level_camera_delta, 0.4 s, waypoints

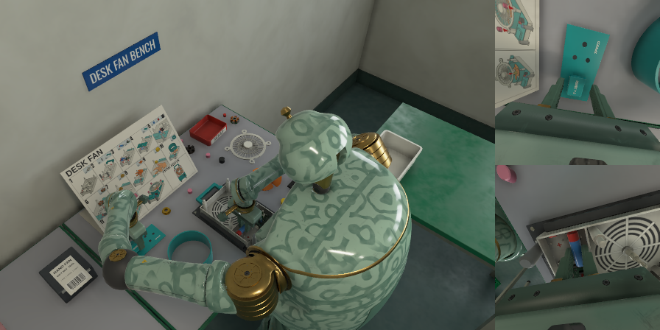R -12 1195 754, -1 100 0, -76 0 65, 17. L -372 1182 688, 0 100 -1, 76 0 -65, 50. Base. Camera 1231, 0 76 65, 100 0 0

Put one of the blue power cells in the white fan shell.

R500509499500500500492 L500500500 B500500500
